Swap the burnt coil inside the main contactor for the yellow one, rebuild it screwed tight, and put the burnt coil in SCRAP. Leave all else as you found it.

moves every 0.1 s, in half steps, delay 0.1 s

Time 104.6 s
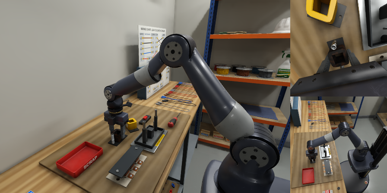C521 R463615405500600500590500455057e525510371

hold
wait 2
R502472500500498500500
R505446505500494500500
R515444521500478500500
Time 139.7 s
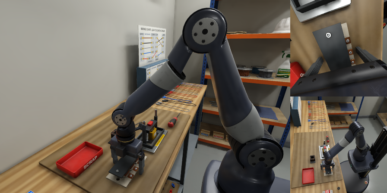C521 R480620360500600500589500455110e535497349

R502500502500500500460
R502500502500500500460
R502500502500500500490
R502500500500500500490
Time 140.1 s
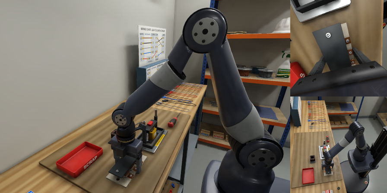C521 R480620360500600500589500455088e535497349

R502500500500500500490
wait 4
R502470502
R502438502
R500412500
R500400500
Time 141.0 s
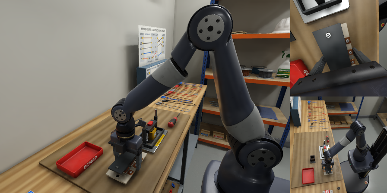C521 R481612360500600500589500455088e542493348

R502392502
R507394509
R515410529
R529428556
